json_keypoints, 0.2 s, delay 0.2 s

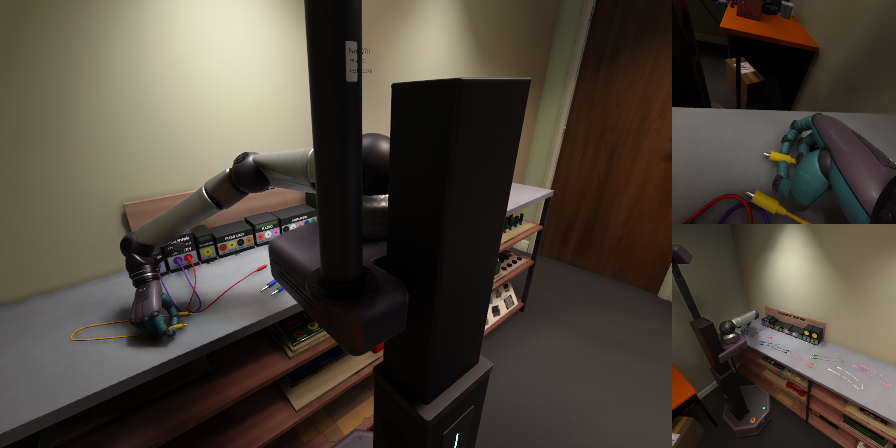R 398 339 -4, -16 -31 -94, -88 47 0, 0, tips 18 35 106, 22 56 108, 6 44 65, -10 41 58, -21 40 52. Base. Camera -328 346 515, 76 -52 -38, -58 -82 -3
{"arm": {"points": [417.8, 375.8, 108.5, 407.1, 334.5, -4.1, 389.4, 343.8, -4.1], "thumb": [17.6, 35.0, 105.6], "index": [21.8, 55.6, 107.6], "middle": [6.2, 44.0, 64.9], "ring": [-9.7, 41.4, 57.7], "little": [-21.5, 40.2, 52.5]}, "base": [0.0, 0.0, 0.000]}

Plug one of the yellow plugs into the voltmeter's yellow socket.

{"arm": {"points": [431.2, 362.9, 159.4, 413.9, 323.5, 46.9, 399.0, 336.9, 46.3], "thumb": [20.5, 54.7, 94.3], "index": [23.0, 38.5, 96.2], "middle": [6.2, 45.2, 61.7], "ring": [-10.7, 43.3, 55.5], "little": [-21.5, 41.4, 50.4]}, "base": [0.0, -0.1, 0.000]}
